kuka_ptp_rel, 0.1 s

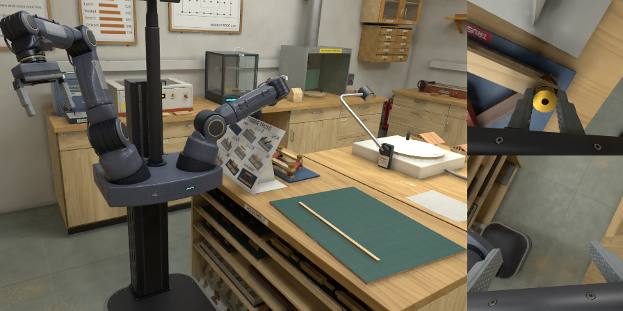R joints 25 -25 -7 95 2 89 -66, 254 -389 441, 35 20 -91, 50 -86 0, 110. L joints 86 47 -65 87 64 67 127, -197 598 75, 0 1 -100, -94 -34 -1, 27. Torso joints 587. Base. Camera 1359 -485 675, -80 50 -33, 51 86 4

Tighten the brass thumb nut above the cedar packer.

L: PTP_REL {A1 0.44, A2 -0.41, A3 1.02, A4 -0.07, A5 -0.68, A6 -0.58, A7 -5.70}
L: GRIP(21.4)
